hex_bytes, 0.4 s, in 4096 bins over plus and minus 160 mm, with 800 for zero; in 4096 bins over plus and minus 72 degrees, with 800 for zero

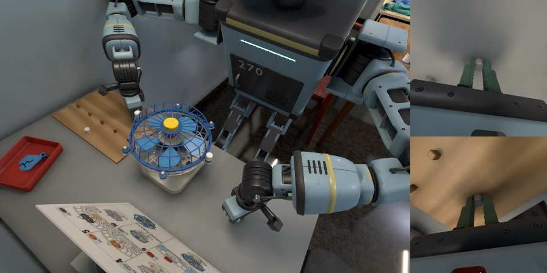R -216 621 626, -1 100 0, -45 -1 90, 17. L 156 630 247, 0 100 0, -89 0 -45, 17. Base. Camera 644, 7 75 66, 100 -10 0

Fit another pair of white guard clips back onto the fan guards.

80380064D80080176DFFF7FE7FF67680180083DFFF800800800
